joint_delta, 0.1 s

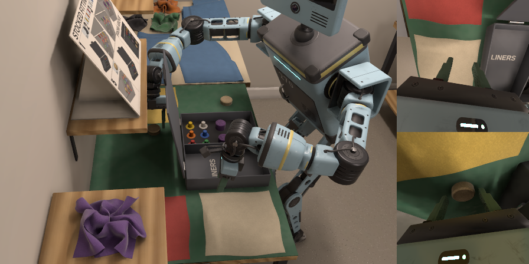R joints 113 38 -96 75 -75 57 -39, 639 -186 29, 16 42 -89, -94 34 0, 72. L joints 119 49 -84 93 87 -86 14, 582 272 141, 16 -8 -98, -51 -86 -1, 46. Torso joints 380. Base. Camera 1052 994 1126, -35 -66 -67, -90 44 3

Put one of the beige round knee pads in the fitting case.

R494493499495496493502500 L500500500500500500500499 B500500500
